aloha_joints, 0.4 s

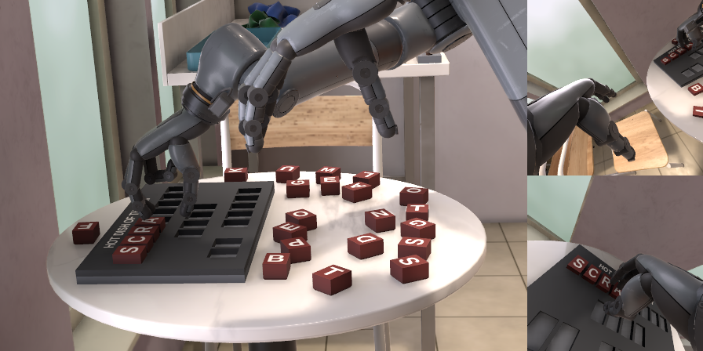R joints 28 52 -46 101 23 -64 61, 620 -241 59, 1 -1 -100, 99 -14 1, 36, tips 17 21 124, 26 73 125, 6 73 124, -13 40 67. L joints 9 -2 -33 139 -19 -115 23, 427 100 235, 0 0 -100, -100 0 0, 96, tips 17 13 122, 29 -106 123, 6 -107 125, -18 -107 121. Torso joints 604. Base. Camera 468 872 419, 2 -96 -28, -100 0 -6
[0.164, -0.027, -0.575, 2.423, -0.334, -2.008, 0.409, 1.00, 0.017, 0.013, 0.122, 0.029, -0.106, 0.123, 0.006, -0.107, 0.125, -0.018, -0.107, 0.121, 0.485, 0.900, -0.799, 1.769, 0.403, -1.111, 1.073, 0.37, 0.017, 0.021, 0.124, 0.026, 0.073, 0.125, 0.006, 0.073, 0.124, -0.013, 0.040, 0.067, 0.604, 0.000, 0.000, 0.000]

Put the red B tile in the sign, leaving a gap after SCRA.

[0.163, -0.027, -0.575, 2.424, -0.334, -2.007, 0.410, 1.00, 0.017, 0.013, 0.122, 0.029, -0.106, 0.123, 0.006, -0.107, 0.125, -0.018, -0.107, 0.121, 0.374, 0.890, -0.870, 2.036, 0.223, -1.286, 1.254, 0.38, 0.017, 0.020, 0.124, 0.026, 0.072, 0.125, 0.006, 0.073, 0.124, -0.013, 0.040, 0.067, 0.604, 0.000, 0.000, 0.000]
